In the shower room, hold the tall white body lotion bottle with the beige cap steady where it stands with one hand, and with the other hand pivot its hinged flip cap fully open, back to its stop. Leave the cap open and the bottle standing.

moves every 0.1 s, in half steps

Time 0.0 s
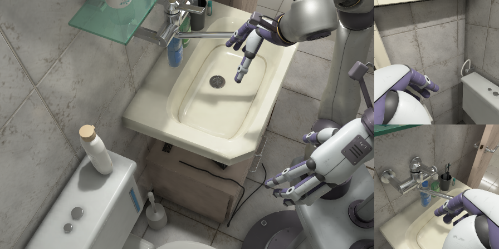C560 R528680397454587481499521598106t516488636i528615637m506616638r482616634 L546663322460588525560504580105t517512636i528385637m505384638r482384634

hold
Rt508504502i500504499m500501500
R500500500t541529501i502517492m500512499r500505499 L500500500
Rt563562485i503527485m500527494r498516494
Rt554589463i504537472m500542482r497530486
Rt511595449i503526478m500539477r497529483
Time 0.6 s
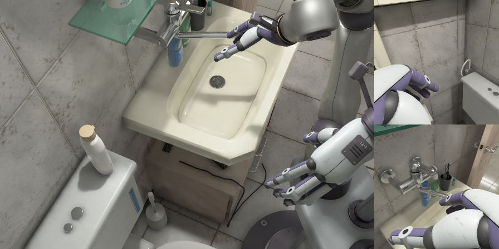C560 R528680397454587481499521598081t581545623i532643622m506644631r481633628 L546663322460588525560504580105t517512636i528385637m506384638r482384634

Rt484567459m500523484r497527479
Rt477533481m500509491r499511490
Rt486510496i500501498m500500499
Rt494497507i499492508m500470520r501487511
Rt491488515i498485514m500409523r506440526
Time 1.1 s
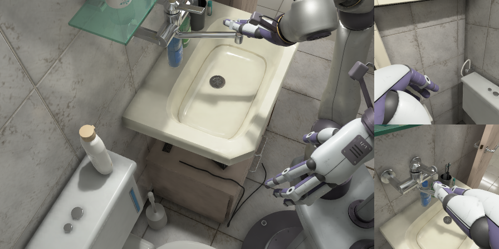C560 R528680397454587481499521598033t565611584i533657608m505665616r478655612 L546663322460588525560504580105t517512636i528385637m506384638r482384634

Rt483481518i497471522m500375484r510389500
Rt476480514m500398449r509391464
Rt480487505r505432443
Rt489494502i499493504r501477465
Rt497497499m500497490
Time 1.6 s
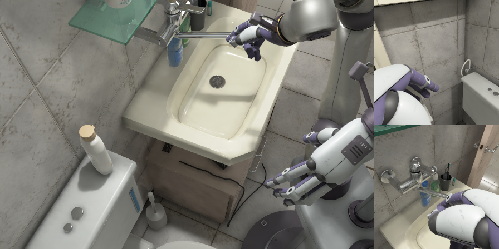C560 R528680397454587481499521598000t536588604i530626632m506529588r489526585 L546663322460588525560504580105t517512636i528385637m506384638r482384634

Rt500498500i500498501m500499495r500499492 Li500501500r500501500
R493498497501496502500 L492506503501500502500t500497501i500502501m500501500r500502500
R483492492503492505500 L480514506502500506500t500491502i500505501m500503500r500504500
R467488483507486510500t500499500 L462528511503500512500t500498501i500503501m500501500
R455484475510480515500 L444542518508502519500t500491502i499508501m500504500r500503500
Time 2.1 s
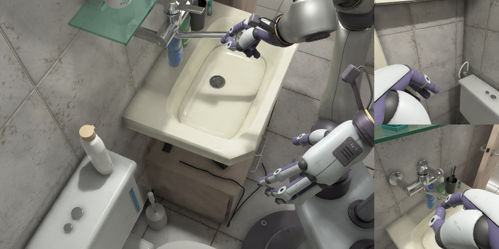C560 R525679396452586480494519598000t536586604i529624633m505528583r489525577 L543665323458587526560505580102t517507637i528389638m506386638r483387634

R447484470512476518500 L432554521510502522500t500501500i500501500m500503500
R445488467512474518500 L425560521512500526500t500496501m500501500r500503500
R445496467514474517500 L421564521515498526500t500489501i500503501m500503500
R447504468513476516500 L419566520517500525500t500501500i500499500m500501500r500503500
R450514471512478514500 L418566518517502525500t500493501i500506501m500504500r500503500
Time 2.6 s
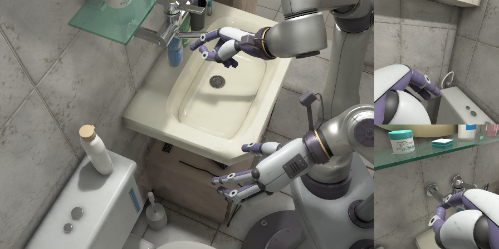C560 R508677386444580478468504595000t536586604i529624633m506528583r489525577 L520682330439570536558510581090t517498639i528393639m505390638r483391634

R452524472510478512500 L418566518517502525500t500506498i500498499
R454532473507480510500 L417566519515504523500t500502498i500501499m500505500r500503500
R455540475506482508500 L414566518517506522500i500500499m500504500
R457548478506482508500 L416566517519510521500t500501499i500503499m500504500r500503500
R459554482504482507500 L418564518518512519500t500499500i500502500m500501500r500503500
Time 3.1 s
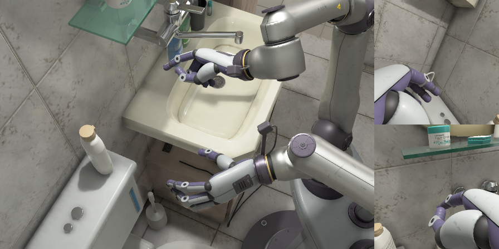C560 R496686378442577473450493587000t536586604i529624633m505528583r489525577 L496699335428549549561509579091t517503637i527395638m505396638r483395634

R463556484503484505500 L421562519515512516500t500488501i500505501m500504500r500503500
R463558488502486503500 L419562520516512513500t500498500i500503500m500503500r500503500
R465558490501486504500 L420560517517514511500t500498500i500503500m500504500r500503500
R465558490501484504500 L419560515515516509500t500500499i500502499m500503500r500503500
R467556490501484504500 L422556516515516509500i500503500m500503500r500503500
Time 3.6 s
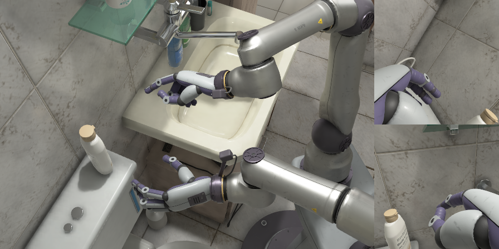C560 R485702374444575466438490578000t536586604i529624633m506528583r489525577 L475716340431532565570505571080t517497637i527400638m505400638r484400634

R467554493501484504500 L423552515515514509500t500497500i500504500m500503500r500503500
R466552492501484504500 L425550514514514507500t500496500r500503500
R465550490503482505500 L426548515514516507500t500486500i499507500m500504500
R470542491503482505500 L435542514513514506500t500499500i500501500m500502500
R476534492502484503500 L448534513511512505500t500493500i500504500m500504500r500501500
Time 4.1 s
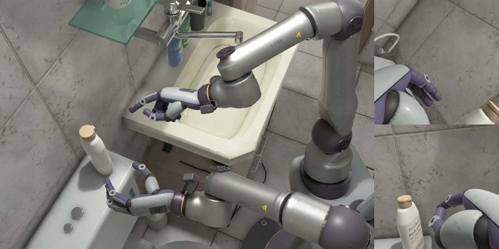C560 R476716371447574458427486567000t536586604i529624633m506528583r489525577 L455729345441519578580501560065t517487637i526407638m506405638r484403634

R481524493502488503500 L463522510508508504500t500505500i500498500m500499500
R487516494501492502500 L476514507507506503500m500499500
R494508499 L488504503
hold
R500500500501500502500
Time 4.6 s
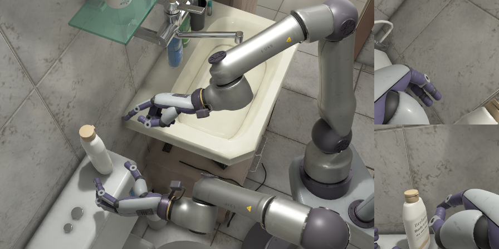C560 R474720370449573455423484561000t536586604i529624633m506528583r489525577 L450732346445514582583500556071t517492637i526405638m505405638r484404634

hold
L500500500
hold
R493500497 L493504507
R487504494 L484508520
